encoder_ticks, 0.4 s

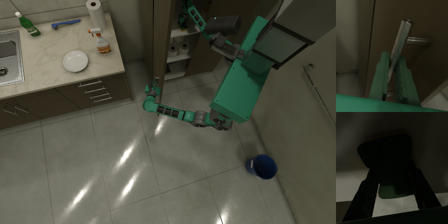R joints 25 32 31 37 138 122 149, 568 -499 52, 1 0 -100, -59 -81 0, 46. L joints 15 -28 67 53 114 -105 125, 490 117 135, 31 -94 -16, -95 -31 0, 12. Torso joints 376. Base. Camera 198 665 1392, 6 -28 -96, -87 -49 9
2330,2412,2398,2465,3614,3442,3744,46,2213,1724,2807,2654,3340,858,3471,12,376,0,0,2048

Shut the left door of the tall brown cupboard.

2264,2544,2297,2377,3659,3362,3854,44,2211,1727,2803,2651,3340,861,3465,0,378,0,0,2048
